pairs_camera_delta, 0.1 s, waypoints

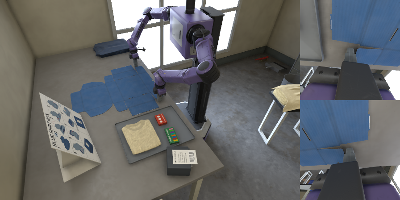R -125 -306 1668, 9 80 60, -38 -53 76, 0. L 67 -5 1317, 1 69 73, -39 -67 64, 0. Base. Camera 894, -5 -75 -66

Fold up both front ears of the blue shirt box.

R: position x=+10 y=+2 z=-18 rotation rx=-6.6 ry=+1.9 rz=-1.7 | L: position x=-5 y=-17 z=+5 rotation rx=+6.6 ry=-2.1 rz=+1.9 | base forward=+0 left=+0 turn_left=+0.0
